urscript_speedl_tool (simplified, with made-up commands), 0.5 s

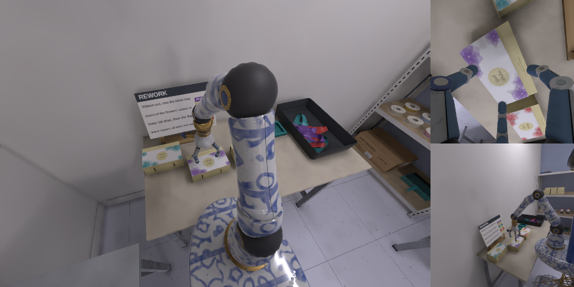R -50 642 451, -1 100 -1, 62 1 79, 95, tips 0 -55 146, 49 28 147, -48 28 147. Base. Camera 775, 0 78 62, 100 0 0

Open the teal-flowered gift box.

speedl(in_tool([0.235, -0.094, -0.004, 0.09, -0.06, -0.98]), a=5)
rq_move(156)
set_thumb([0.000, 0.029, 0.000])
set_index([-0.028, -0.017, 0.000])
set_middle([0.027, -0.015, 0.000])
set_base([0.000, 0.000, 0.000])
